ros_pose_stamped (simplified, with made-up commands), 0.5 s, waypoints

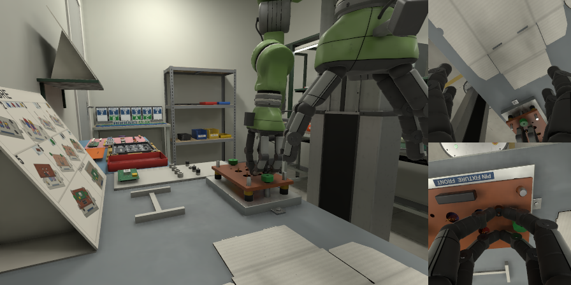R 348 129 74, 8 -1 -100, 10 100 0, 7, tips 19 -12 146, 18 11 146, -18 5 146, -18 -6 146. L 404 398 174, 0 0 -100, 83 -56 0, 126, tips 18 74 147, 18 -74 147, -18 -74 147, -18 74 147. Base. Camera 661 585 228, -38 -91 -16, -92 39 -1
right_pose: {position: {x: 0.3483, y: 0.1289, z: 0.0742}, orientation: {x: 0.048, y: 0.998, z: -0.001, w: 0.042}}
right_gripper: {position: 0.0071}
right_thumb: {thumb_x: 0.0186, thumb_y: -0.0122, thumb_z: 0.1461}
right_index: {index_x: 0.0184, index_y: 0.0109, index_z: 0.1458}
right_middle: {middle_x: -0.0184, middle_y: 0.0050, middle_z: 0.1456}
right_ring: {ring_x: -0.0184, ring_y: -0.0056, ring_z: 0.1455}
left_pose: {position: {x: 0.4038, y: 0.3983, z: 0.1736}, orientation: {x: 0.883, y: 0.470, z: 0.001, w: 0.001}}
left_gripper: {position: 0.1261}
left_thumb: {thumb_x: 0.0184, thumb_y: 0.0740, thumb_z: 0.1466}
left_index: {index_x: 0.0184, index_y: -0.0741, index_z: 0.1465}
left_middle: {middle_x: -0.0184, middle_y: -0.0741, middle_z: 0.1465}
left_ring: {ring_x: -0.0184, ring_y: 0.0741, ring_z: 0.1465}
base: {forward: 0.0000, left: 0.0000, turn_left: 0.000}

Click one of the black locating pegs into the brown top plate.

right_pose: {position: {x: 0.3476, y: 0.1288, z: 0.0675}, orientation: {x: 0.048, y: 0.998, z: -0.001, w: 0.042}}
right_gripper: {position: 0.0000}
right_thumb: {thumb_x: 0.0186, thumb_y: -0.0002, thumb_z: 0.1411}
right_index: {index_x: 0.0184, index_y: -0.0069, index_z: 0.1378}
right_middle: {middle_x: -0.0184, middle_y: -0.0125, middle_z: 0.1366}
right_ring: {ring_x: -0.0184, ring_y: 0.0109, ring_z: 0.1365}
left_pose: {position: {x: 0.4038, y: 0.3983, z: 0.1735}, orientation: {x: 0.883, y: 0.470, z: 0.001, w: 0.001}}
